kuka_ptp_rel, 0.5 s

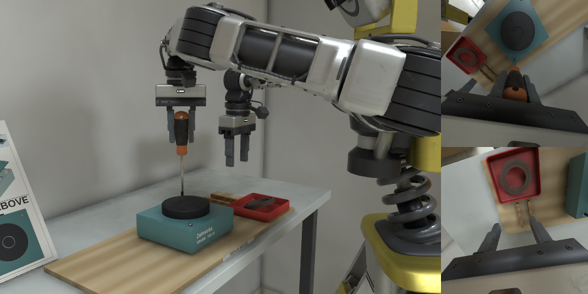R joints 103 80 -104 134 -90 88 -100, 308 -295 134, 0 -1 -100, 45 89 0, 60. L joints 105 -17 -95 55 107 -91 -6, 425 -153 214, 0 0 -100, 98 20 0, 33. Torso joints 409. Base. Camera 220 721 368, 13 -97 -19, -99 -13 0

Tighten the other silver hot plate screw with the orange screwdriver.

R: PTP_REL {A1 -0.08, A2 0.04, A3 -0.06, A4 0.00, A5 -0.11, A6 -0.10, A7 -0.03}
L: PTP_REL {A1 -2.39, A2 0.64, A3 3.66, A4 1.14, A5 -4.51, A6 -1.99, A7 -61.23}
L: GRIP(23.0)
